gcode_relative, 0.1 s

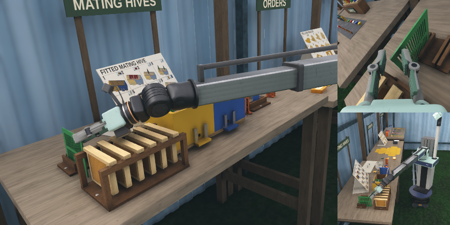R 1302 1 129, 92 -17 -36, -32 -86 -40, 30. Camera 1206 748 408, -19 -93 -31, -97 23 -10

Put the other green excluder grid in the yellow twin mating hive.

G91 G1 X0.0 Y0.0 Z0.0 A0.5 B-0.1 C-0.1 S30.0
